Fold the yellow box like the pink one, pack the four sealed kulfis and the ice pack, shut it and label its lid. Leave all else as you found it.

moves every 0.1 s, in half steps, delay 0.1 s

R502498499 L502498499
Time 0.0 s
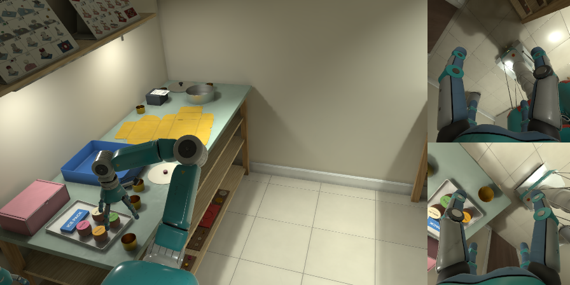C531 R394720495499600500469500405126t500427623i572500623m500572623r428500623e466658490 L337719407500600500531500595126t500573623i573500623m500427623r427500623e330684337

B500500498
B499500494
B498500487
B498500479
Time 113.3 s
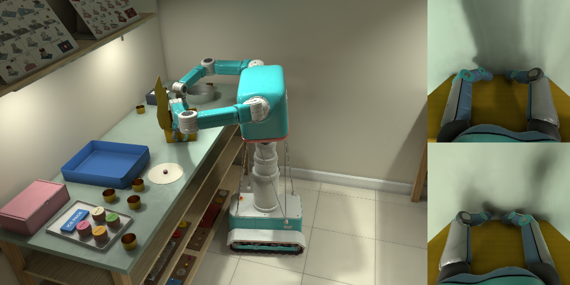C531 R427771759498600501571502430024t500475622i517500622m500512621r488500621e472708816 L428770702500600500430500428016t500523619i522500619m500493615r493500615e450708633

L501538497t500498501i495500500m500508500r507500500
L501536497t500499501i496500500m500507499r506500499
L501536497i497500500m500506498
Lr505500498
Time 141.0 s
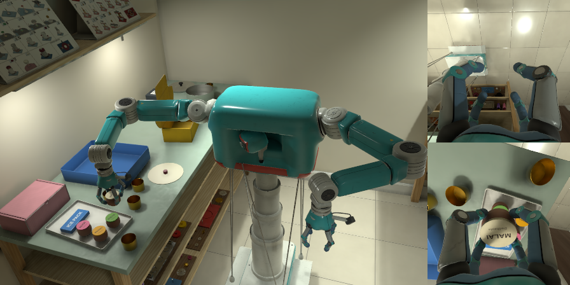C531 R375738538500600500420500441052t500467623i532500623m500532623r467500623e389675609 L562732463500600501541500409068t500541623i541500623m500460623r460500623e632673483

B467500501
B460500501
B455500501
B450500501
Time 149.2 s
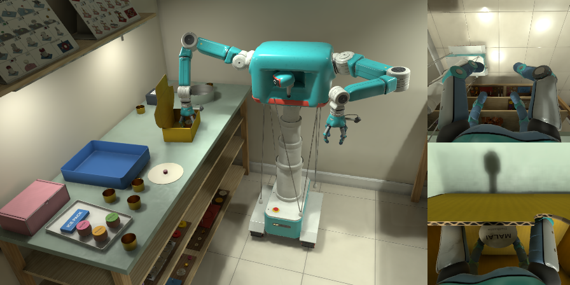C531 R437768736500600500419500441068t500458623i540500623m500540623r461500623e450655776 L617731614500600500541500409068t500541623i541500623m500460623r460500623e686673634

R501476502
R501444502
R500414500t500501500
R499400498t500503500
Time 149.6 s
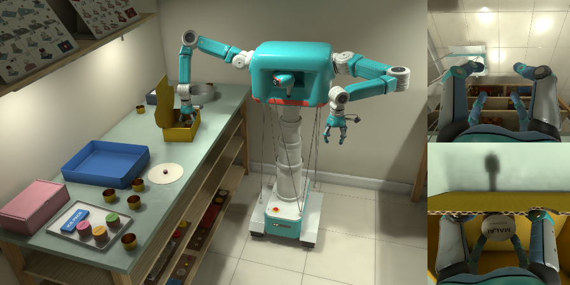C531 R437763737500600500419500441071t500456623i540500623m500540623r460500623e452650776 L616731614500600500541500409068t500541623i541500623m500460623r460500623e686673634

R492412477
R483434444500502500500
R475460416500504500500
R472480404500506500500
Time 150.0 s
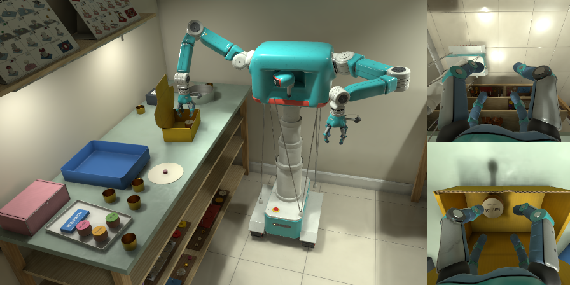C531 R435745731500600500419500441068t500459623i540500623m500540623r460500623e458639777 L617731614500600500541500409068t500541623i541500623m500460623r460500623e686673634

R470488401500506500500
R469488399500506500500
R469488399
R471490400498504501500
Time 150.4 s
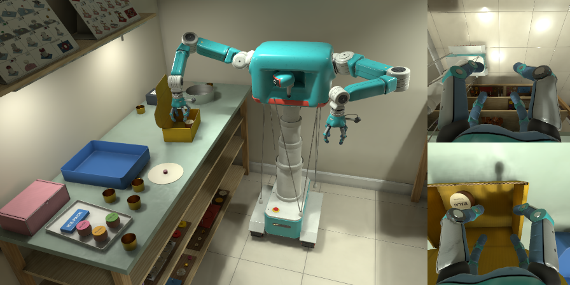C531 R429741709500600500416500445068t500459623i540500623m500540623r460500623e448658773 L617731614500600500541500409068t500541623i541500623m500460623r460500623e686673634

R477490415498504501500
R483492437501504502500
R490494466
R497496488
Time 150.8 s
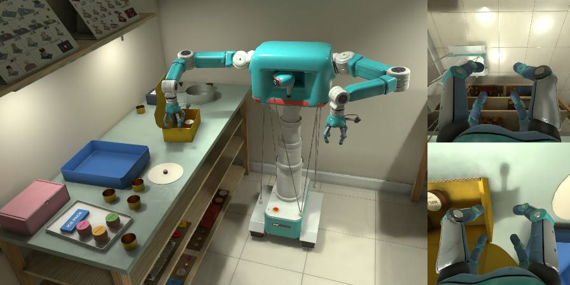C531 R423740691500600500415500448068t500459623i540500623m500540623r460500623e443677761 L617731614500600500541500409068t500541623i541500623m500460623r460500623e686673634

hold
hold
hold
B502500500
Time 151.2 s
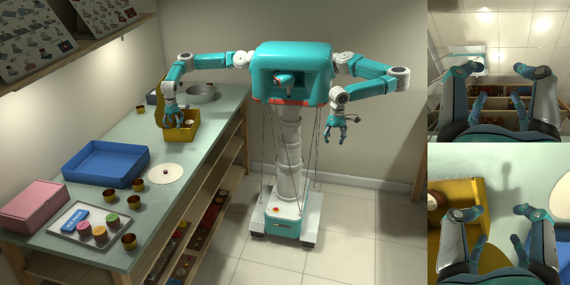C531 R423740689500600500415500448068t500459623i540500623m500540623r460500623e443678759 L617731614500600500541500409068t500541623i541500623m500460623r460500623e686673634

B507500500
B514500500
B522500500
B528500500
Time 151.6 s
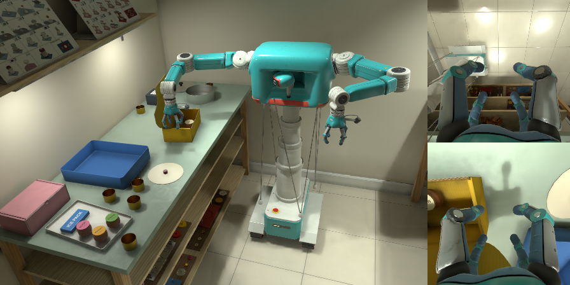C531 R422740687500600500415500448068t500459623i540500623m500540623r460500623e442678756 L616731611500600500541500409068t500541623i541500623m500460623r460500623e685673631

B534500500
B541500499
B547500499
B552500499
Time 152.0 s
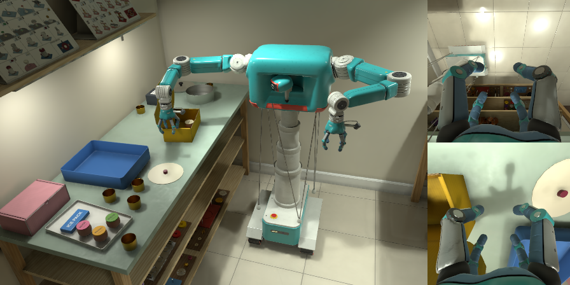C531 R417740673500600500415500448068t500459623i540500623m500540623r460500623e437678742 L611731598500600500541500409068t500541623i541500623m500460623r460500623e681673617

B557500499
B561500499
B564500499
B568500498
